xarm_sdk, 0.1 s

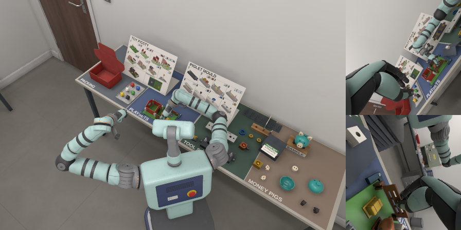R 549 -46 56, 24 34 -91, -70 71 8, 0, tips 11 34 104, 16 45 105, 3 45 106. L 398 201 333, 42 -5 -91, -58 76 -31, 14, tips 13 -26 105, 18 -52 105, 3 -52 105. Base. Camera -437 173 1420, 58 -17 -80, -26 -97 2
right.set_servo_cartesian([549.5, -45.7, 55.6, 175.2, 23.9, -137.0])
right.set_gripper_position(0)
right.move_thumb(10.8, 33.9, 104.4)
right.move_index(16.1, 45.2, 105.1)
right.move_middle(2.8, 45.1, 105.6)
left.set_servo_cartesian([398.4, 200.9, 332.8, -161.1, 16.5, -137.1])
left.set_gripper_position(147)
left.move_thumb(12.6, -25.9, 104.8)
left.move_index(17.6, -52.5, 105.2)
left.move_middle(3.0, -52.3, 105.2)
base.move(0.0, 0.0, 0.0)

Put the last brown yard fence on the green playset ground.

right.set_servo_cartesian([550.2, -46.1, 53.0, 175.2, 23.9, -137.0])
right.move_thumb(11.8, 50.9, 97.4)
right.move_index(16.4, 33.5, 100.2)
right.move_middle(3.6, 38.5, 102.4)
left.set_servo_cartesian([398.4, 200.8, 332.8, -161.1, 16.5, -137.1])
left.move_thumb(12.7, -25.9, 104.8)
left.move_index(17.2, -52.6, 105.2)
left.move_middle(3.0, -52.4, 105.2)
base.move(-0.1, 0.0, 0.0)
